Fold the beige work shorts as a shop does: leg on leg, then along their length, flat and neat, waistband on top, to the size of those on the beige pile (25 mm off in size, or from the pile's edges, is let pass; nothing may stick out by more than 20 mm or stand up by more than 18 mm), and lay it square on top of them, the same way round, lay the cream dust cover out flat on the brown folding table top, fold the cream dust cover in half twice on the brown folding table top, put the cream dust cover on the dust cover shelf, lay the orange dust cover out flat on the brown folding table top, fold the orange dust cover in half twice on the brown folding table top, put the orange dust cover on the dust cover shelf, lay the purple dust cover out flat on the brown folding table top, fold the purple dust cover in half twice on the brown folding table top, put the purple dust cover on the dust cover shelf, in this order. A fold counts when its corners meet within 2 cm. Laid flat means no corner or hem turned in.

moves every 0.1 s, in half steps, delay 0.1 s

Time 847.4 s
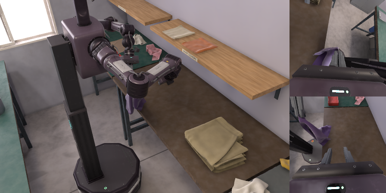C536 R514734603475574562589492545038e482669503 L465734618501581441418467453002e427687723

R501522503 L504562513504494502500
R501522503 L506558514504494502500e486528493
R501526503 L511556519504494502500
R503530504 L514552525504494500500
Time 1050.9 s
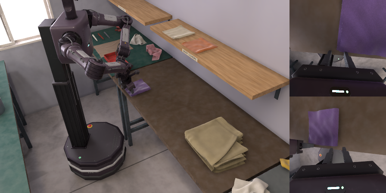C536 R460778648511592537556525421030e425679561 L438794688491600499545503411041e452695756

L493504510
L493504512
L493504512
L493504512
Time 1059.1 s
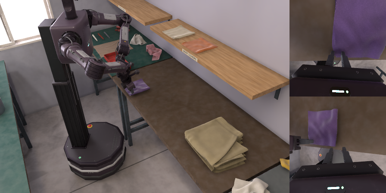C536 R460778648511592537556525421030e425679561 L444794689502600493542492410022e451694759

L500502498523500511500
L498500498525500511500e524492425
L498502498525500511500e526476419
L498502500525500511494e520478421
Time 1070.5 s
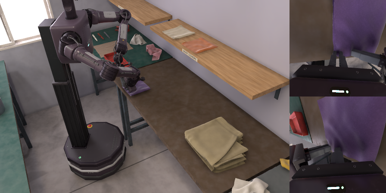C536 R449792676468576557537565434000e439696582 L443793687509597479541477412009e449687765

L500506494
L500506494
hold
R500500496
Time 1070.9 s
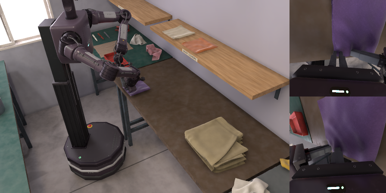C536 R449792676469576557537565434000e439696582 L443793686509597479541477412008e449687765

R502500492
R505500488
R505500486
R505500484
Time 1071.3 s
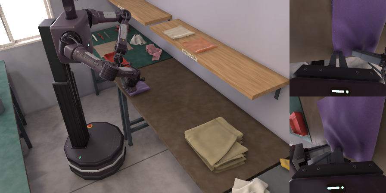C536 R450792674469576557537565434000e438696581 L443793686509597478541476412008e449687765

R507498482e504488498
R507498482
R507500484
R507500484
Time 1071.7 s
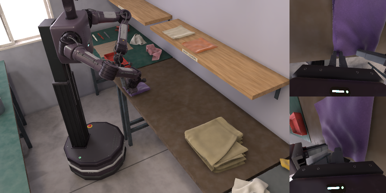C536 R452792671469576557537565434000e438694580 L443793686509597478541476412008e449688765

R507498484
R507500484
R507500484
R505498484
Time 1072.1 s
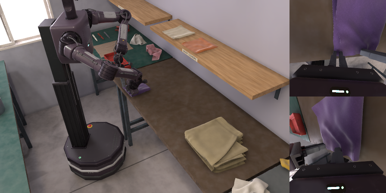C536 R454792667468576557537565434000e438693579 L443793686509597478541476412008e449688765

R505500484
R505500488
R504500494
R502500496 L500506496502500502500
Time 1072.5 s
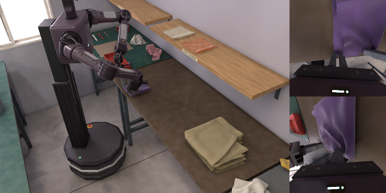C536 R455792664469576557537565434000e437693578 L443793686510597478541476412008e449688765

R500500496 L500506496508500506500
R502500492 L498506496514500507500e522496455
R503500490 L498506496519500509500
R503500490 L500504496523500511500
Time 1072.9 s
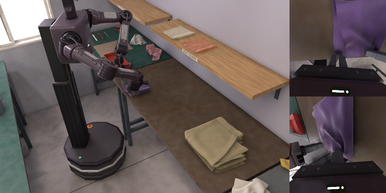C536 R456792663469576557537565434000e437692578 L443794686504599489541488410008e453687757

R502500492 L500504498523500511500
R500500494 L498502500516500507500
L498502500510498505500
R498500498
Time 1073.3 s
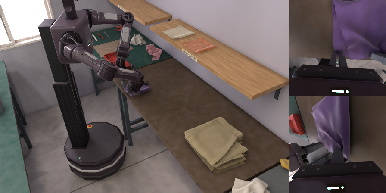C536 R457792662469576557537566434000e437692577 L443794686498600502542503409008e456687747

R500500498 L498502500502500500500
R502500496
R502500494
R504500492
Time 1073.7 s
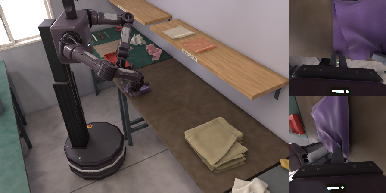C536 R457792661468576557537566434000e437692577 L443794686498600503542503409008e456687746

R504500492
R504500492500500500500
R502500492
R502500492
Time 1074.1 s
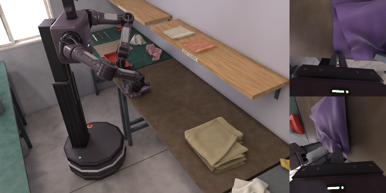C536 R458792659468575558537566434000e437692576 L443794686498600503542503409008e456687746

R502502492
R502502494
R502502494
R504504492
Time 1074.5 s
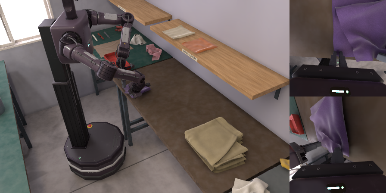C536 R459792658468575558537566434000e436691576 L443794686498600503542503409008e456687746

R504506492
R502506494
R502506494
hold
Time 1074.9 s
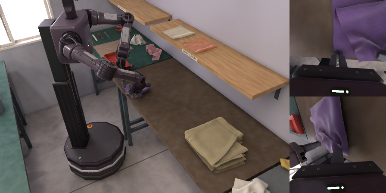C536 R459792657468575558537566435000e436691576 L443794686498600503542503409008e456687746

hold
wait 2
R498500498
R498494498
R498484498
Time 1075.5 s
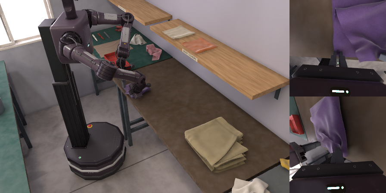C536 R460792656468575558536566434000e436691576 L443794686498600503542503409008e456687746

R498474500498500498514
R498470498496500494510
R498470496493500488515
R498472494491502482500e489472479
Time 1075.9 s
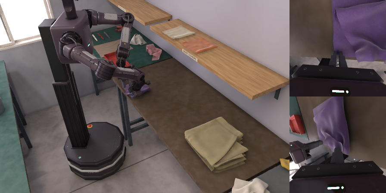C536 R460786655472578555540562432008e434687572 L443794686498600503542503409008e456687746

R495476490489502479513e489470479
R495476488487502477500
R495478486487502475504
R497480486485502473500
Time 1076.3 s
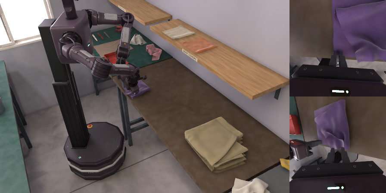C536 R459781653488587548548547426025e430681566 L443794686498600503542503409008e456687746

R497484486485502473505
R497486486484502471500
R495486488485502473500
R498488492489502481500
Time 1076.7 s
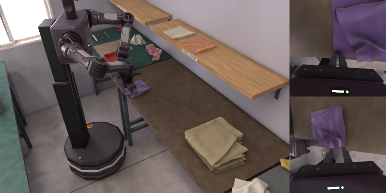C536 R459778649508593537555527421030e427678563 L443794686498600503542503409008e456687746

R498494494493500488500
R498496498496500494500 L498498500
R498498500 L498492500500500500504
L498486502
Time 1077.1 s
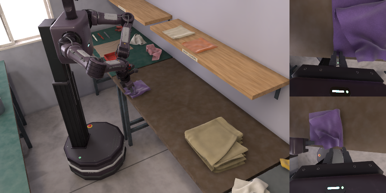C536 R458777648513593534556521420030e426678562 L443793685498600503542503409008e456687746

L498480502500500500515
L498478502498500502500
L496478504498500502527
L496480506496498502500
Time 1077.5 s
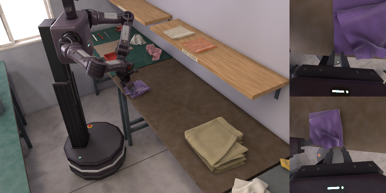C536 R459777648513593534556521420030e426678562 L443789686497600502542503409032e456684748

L496482506496496504514
L494482506494496506500
L496482506492496504504
L496488506494498502500
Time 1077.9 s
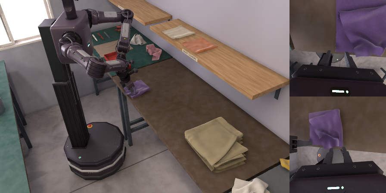C536 R459777648513593534556521420030e426678562 L442785687494600497545501411050e455682754

L496494504498500502500
L498496502498500502500
L498498502
hold
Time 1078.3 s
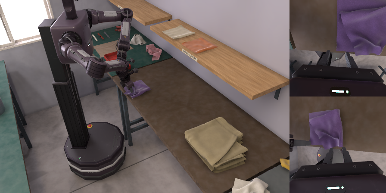C536 R459777648513593534556521420030e426678562 L442784687492600496545500411050e454682756

hold
B499498504
B496490513
B491479527
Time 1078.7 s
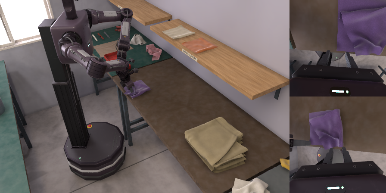C536 R458777649513593534557521421030e428678562 L441784688492600495547500411050e452682756

B486468541
B483460553
B481453561
B480448567
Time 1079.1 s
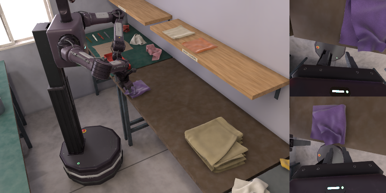C536 R454777647508593535569521430030e437678556 L430784682493600494560500420050e431682752

B479445571
B480446571
B480448568
B482453561
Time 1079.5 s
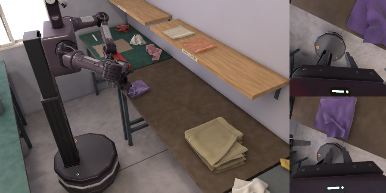C536 R449777643500593536582521447030e452678551 L419784673494600493576500434050e404682741

B484460553
B487469542
B491478529
B496489514
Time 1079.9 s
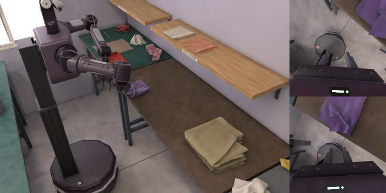C536 R446777640495593536589521459030e462678550 L412784666495600493584500445050e388682732

hold
hold
hold
hold
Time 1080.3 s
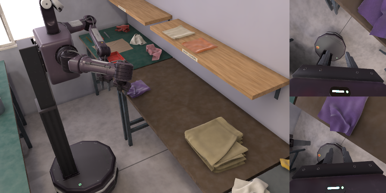C536 R446777641494593536589521459030e462678550 L412784666495600492584500446050e388682731

hold
hold
hold
hold
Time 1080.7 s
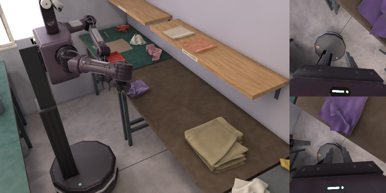C536 R446777640495593536589521459030e462678549 L412784665495600493584500446050e388682731

hold
hold
R500498500497502496500 L501498498501496494500
R502498501497504494500 L505498498502490488500
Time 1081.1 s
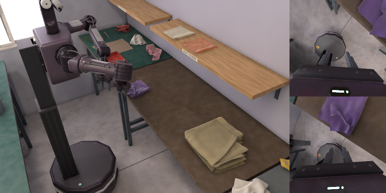C536 R446777640496594535589520458030e462678550 L412784665497600493585498447050e388682731

R502498501495506488500 L510500498505484482500
R504498500491508486500 L513500497506480476500
R506496501491510486500 L513500497503478472500
R508496502493510487500 L514500498503478472500
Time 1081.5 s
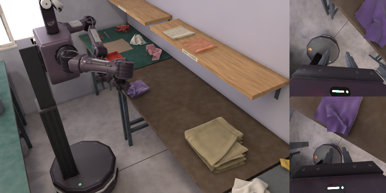C536 R448777640505595531588511453030e463678553 L415784665512599496589487457050e387683732

R508498502494510490500 L515500497503480472500
R510498503494510490500 L515500497501480471504
R510496503494510490500 L515502497499480470500
R511496501495512493504 L515502497498482470500
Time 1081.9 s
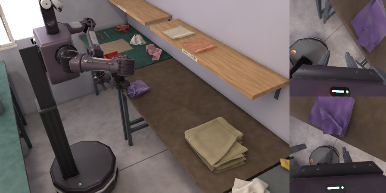C536 R450776641515596525584501445030e465677561 L419784664536593502590466473050e385688732

R512496499498512495500 L515502497498484470500e494508503
R512498499497510496500 L518500496498486470500
R512498499498510499500 L517500493496488469500
R512496499502510501505 L513504496493490470496e540462475
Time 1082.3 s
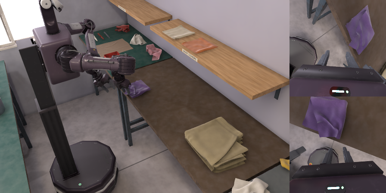C536 R453776641520596522579498438034e465677564 L423785664556582505582445484054e385689732

R510496498502508501500 L510504494492496476500e531476480
R506498497501506503500 L508502497494498481500e502508496
R503498499501504503500 L505504489492498485506e469548513
R504496502502504501500 L507504490491498486500e435586521
